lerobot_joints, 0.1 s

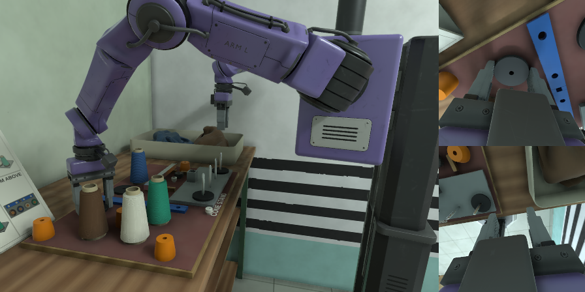R joints 125 52 57 118 -46 -91 76, 438 -194 174, 0 1 -100, 17 -99 -1, 50. L joints 116 28 24 79 -31 -59 8, 577 296 33, 0 0 -100, -46 -89 0, 58. Torso joints 736. Base. Camera 62 762 341, 37 -90 -23, -92 -38 3
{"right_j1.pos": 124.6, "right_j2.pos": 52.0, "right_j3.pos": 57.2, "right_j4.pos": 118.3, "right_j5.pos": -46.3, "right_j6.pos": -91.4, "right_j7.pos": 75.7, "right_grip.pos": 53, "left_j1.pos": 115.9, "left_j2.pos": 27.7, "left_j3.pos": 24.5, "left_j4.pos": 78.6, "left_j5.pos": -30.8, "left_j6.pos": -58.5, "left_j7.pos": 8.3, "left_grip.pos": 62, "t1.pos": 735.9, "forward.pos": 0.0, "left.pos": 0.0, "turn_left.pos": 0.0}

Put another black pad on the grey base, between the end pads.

{"right_j1.pos": 125.5, "right_j2.pos": 57.0, "right_j3.pos": 56.9, "right_j4.pos": 115.7, "right_j5.pos": -45.0, "right_j6.pos": -96.3, "right_j7.pos": 71.2, "right_grip.pos": 53, "left_j1.pos": 122.8, "left_j2.pos": 27.0, "left_j3.pos": 23.2, "left_j4.pos": 86.9, "left_j5.pos": -31.2, "left_j6.pos": -58.0, "left_j7.pos": 12.8, "left_grip.pos": 55, "t1.pos": 735.5, "forward.pos": 0.0, "left.pos": 0.0, "turn_left.pos": 0.0}
